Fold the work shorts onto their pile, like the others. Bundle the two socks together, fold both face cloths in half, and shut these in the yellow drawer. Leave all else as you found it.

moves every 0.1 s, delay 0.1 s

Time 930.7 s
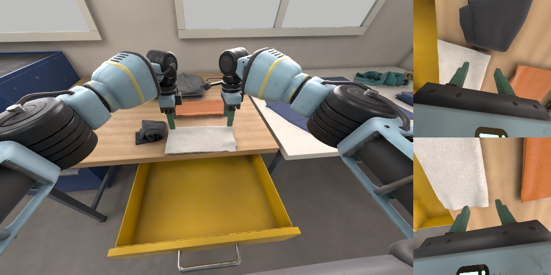C545 R523590360501600493490507599058e568542302 L466592357500600493491507599057e436541290 E494546

hold
hold
R500503499 L500503499
R500506499500500500497 L500507499
R500511499e502502500 L499511499500499500500
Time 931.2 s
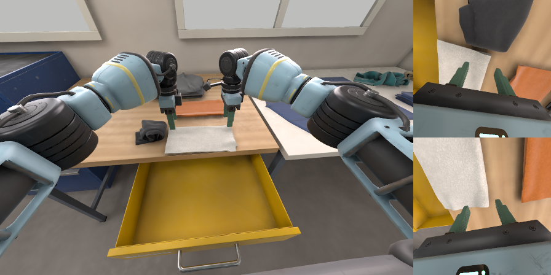C545 R523591360501600493490507599055e568543302 L466594356501600492491508599057e436542290 E494546

R500514498 L499513498500499500497
R500516498 L499514498
R500516498500500501500 L499514498501500500500
R499512498 L499511498
R499508499 L499508498500499500500
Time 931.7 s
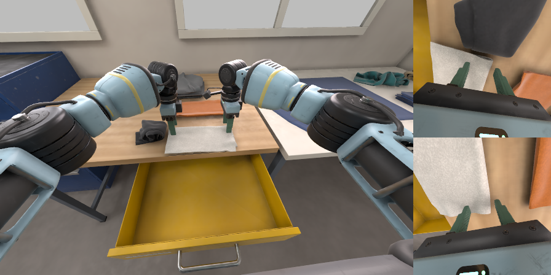C545 R523599359500600493490507599055e570546302 L466601355500600493490507599054e432546290 E494546

R499504499
hold
L500500501
hold
L500500500
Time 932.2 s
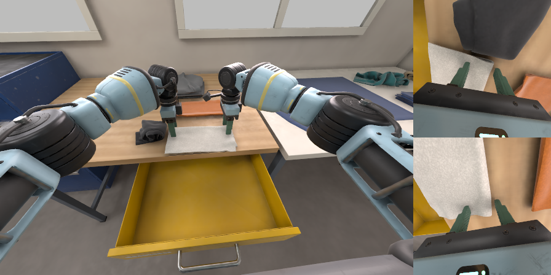C545 R522600359500600493490507599055e570547302 L466602355501600493489507599054e432546290 E494546

hold
R500502500 L500502500
R500503500 L500503500
R500504500 L500504499
R500503500 L500503500
R500503500 L500503500
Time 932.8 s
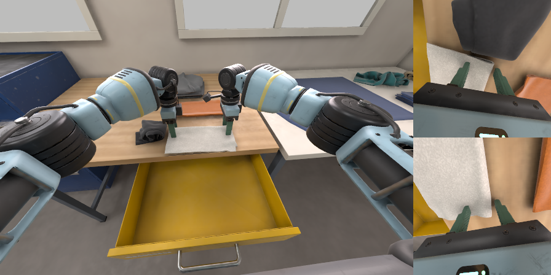C545 R522601359500600493490507599055e570547302 L466603355501600493489507599054e432547290 E494546

R500503500 L500503500
R500503500 L500503500
L500503500
hold
R500503500
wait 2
R500503500500500500492 L500503500500500500493
L500503499
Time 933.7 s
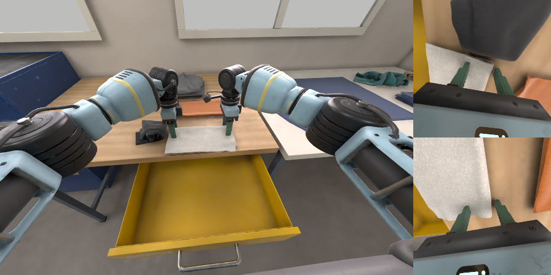C545 R522601359500600493490507599055e570548302 L466604355501600493489507599054e432547290 E494546

R500503500500500500492 L500503498500500500486
L500503499
R500503501501500500490 L500503499501500500490
R500503501501500500490 L500503498501500500490
R501504502500500500494 L500504499500500500494
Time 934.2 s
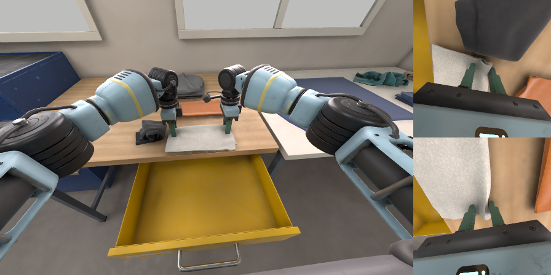C545 R522601358500600493490507599031e570548302 L466603354501600494489506599030e430548290 E494546

L500504499
R500504501501500500492 L500504499500500500493
L500504498
R500504501500500500491 L500504499500500500491
R500504501500500500491 L500504498500500500491
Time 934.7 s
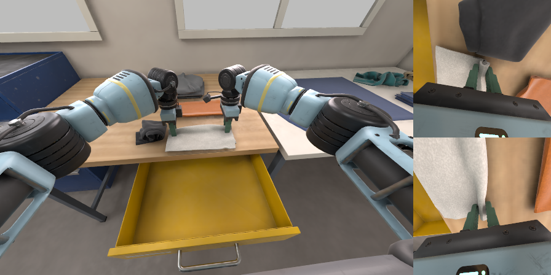C545 R522601358500600493490507599011e570548302 L466603353501600493489507599011e429548290 E494546

R500505502501500500495 L500505498500500501495
R501504501501500500495 L500504499499500501495
R501504501500500500495 L500505499499500500500
hold
L499505500
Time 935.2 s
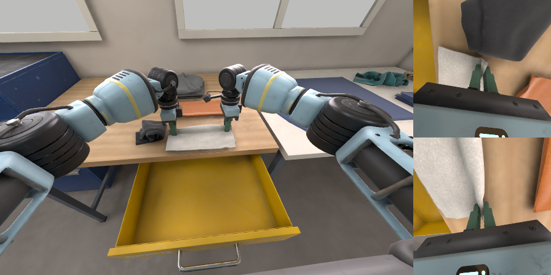C545 R522601358500600493489507599009e570548302 L466603353501600494489506599008e428548290 E494546

hold
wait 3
R500499500501500499500 L499499499
R500493499 L499493497500500501500
R501486497502500499500 L500486496501500501500
R501478496 L501478495502500500500
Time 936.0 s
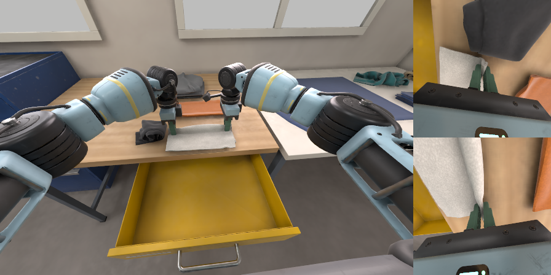C545 R522599358501600493489507599008e572546302 L466601352500600494489506599007e427546289 E494546

R502473494502501500500 L502472492502500500500
R502471492503500500500 L502471490
R503469490502500500500 L504469489501500500500
R504467488501500500500 L505468488502500500500
R506468486501500500500e516483496 L506469487
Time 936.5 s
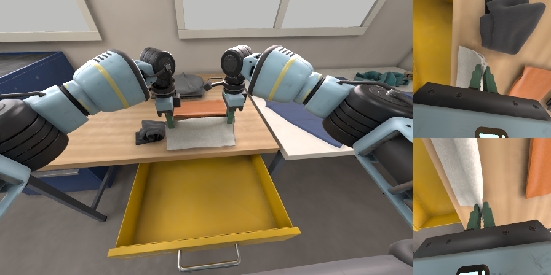C545 R524583353501600498490502599008e578539301 L468585347500600497489503599007e421538288 E494546

R507472485502500500500 L507472485501500500500
R509481483 L509481483
R509489481501500501500 L510489481501500501500
R512496478 L513497477
R516500474 L516500474e493496497
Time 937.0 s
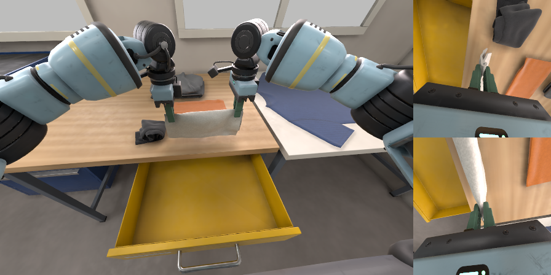C545 R528572344501600501490499599008e589535298 L472574338499600500489500599007e418534287 E494546

R517501471499500500500 L517502471e494490497
R517502471 L517503471
R514505476 L514505475
R511509480 L511509480
R508516484 L508516485
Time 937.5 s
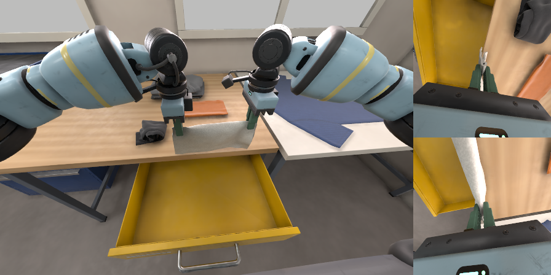C545 R537574330501600501490499599008e602538293 L481576324499600500489500599007e416533286 E494546

R507525487 L506525487
R505531491 L504532490
R503533494e508513496 L503534494
R502533496e505512497 L501533497
R501531499e503513498 L500530499
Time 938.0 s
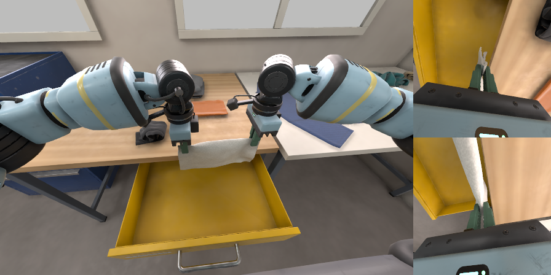C545 R540589324501600500490500599008e608544290 L483590318499600500489500599007e414542286 E494546

R500528500 L500528500
R501527500 L500527500
R501520501 L500519501
R500514500 L500514500
R500507500 L500507500
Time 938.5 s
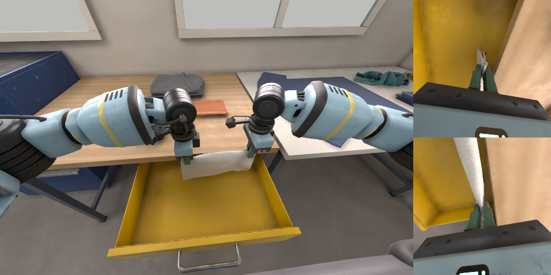C545 R540602324501600500490500599008e608550290 L483604318499600500489500599007e414548286 E494546

hold
hold
hold
hold
hold
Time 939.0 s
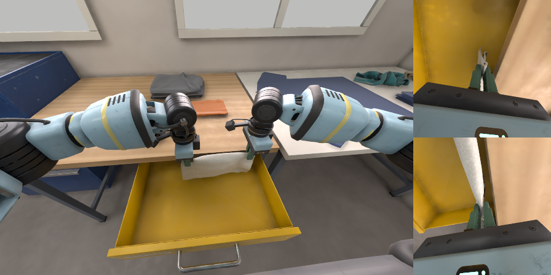C545 R540603324501600500490500599008e608550290 L483605318499600500489500599007e414549286 E494546

hold
hold
hold
hold
hold
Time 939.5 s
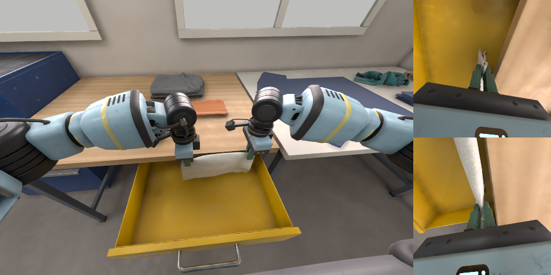C545 R540603324501600500490500599008e608550290 L483605318499600500489500599007e414549286 E494546

hold
hold
hold
hold
hold
